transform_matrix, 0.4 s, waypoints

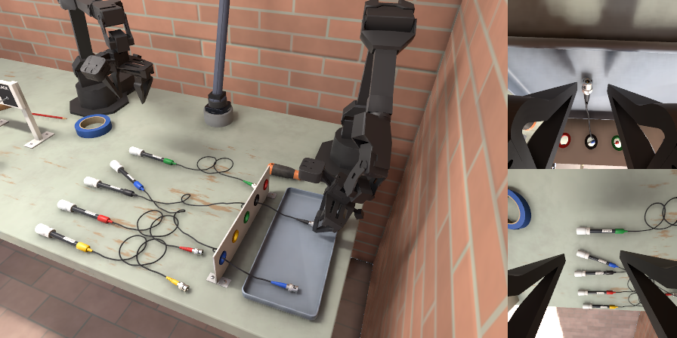R 291 -94 207, -5 -7 -100, -4 100 -6, 66. L 368 441 29, -1 -43 -91, 100 0 -1, 36. Camera 935 519 628, -72 -30 -62, -38 92 0
right matrix: -0.998 -0.035 -0.046 0.291 -0.032 0.997 -0.065 -0.094 0.048 -0.064 -0.997 0.207; gripper: 0.066
left matrix: -0.006 1.000 -0.006 0.368 0.905 0.003 -0.425 0.441 -0.425 -0.008 -0.905 0.029; gripper: 0.036

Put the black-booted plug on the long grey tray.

right matrix: -0.998 -0.035 -0.046 0.291 -0.032 0.997 -0.067 -0.094 0.049 -0.065 -0.997 0.207
left matrix: -0.007 1.000 0.003 0.371 0.905 0.007 -0.425 0.447 -0.425 -0.001 -0.905 0.096; gripper: 0.066
